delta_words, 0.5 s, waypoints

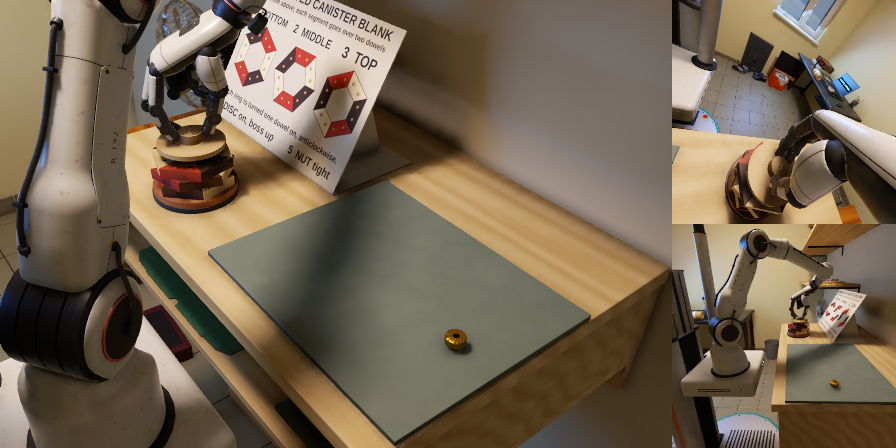R -232 540 1044, 0 100 -1, -99 0 -12, 31, tips 22 41 176, 34 94 178, 9 93 177, -15 61 79, -31 59 72. Base. Camera 661, 1 57 82, 100 -2 0

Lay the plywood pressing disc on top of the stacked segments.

R down 13 close 15t502514497i499492498m500494498r500500500l501499500 B500500500
